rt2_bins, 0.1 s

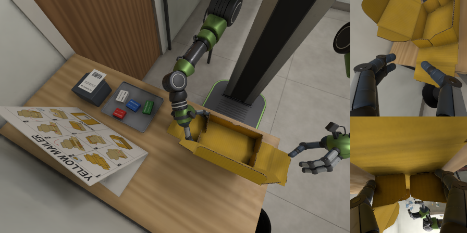R 537 -108 23, -5 68 -73, -100 -7 0, 126, tips 0 -79 142, 12 62 147, -12 73 145. L 512 220 113, 69 -60 -40, -63 -23 -74, 52, tips 0 35 145, 12 -34 146, -12 -34 146. Base. Camera 772 -70 670, -34 -24 -91, -49 87 -5

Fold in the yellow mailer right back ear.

0 128 127 128 128 128 128 25 128 128 128 128 128 128 128 128 128 129 132 127 137 119 111 148 128 128 128 128 128 128 128 128 128 128 128 128
